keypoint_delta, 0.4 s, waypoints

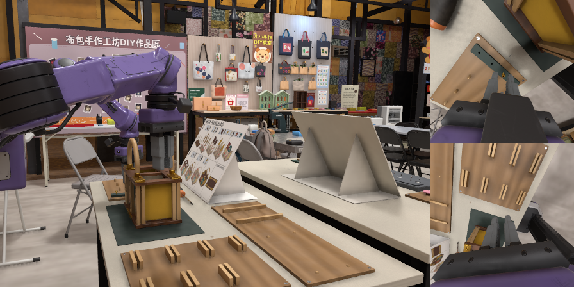R -117 154 793, 0 100 0, -63 0 -77, 15. L -305 305 1259, 0 100 0, -56 0 -83, 21. Base. Camera 363, 0 14 99, 100 0 0

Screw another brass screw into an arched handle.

R500500500 L499520504500500500499500501 B500500500
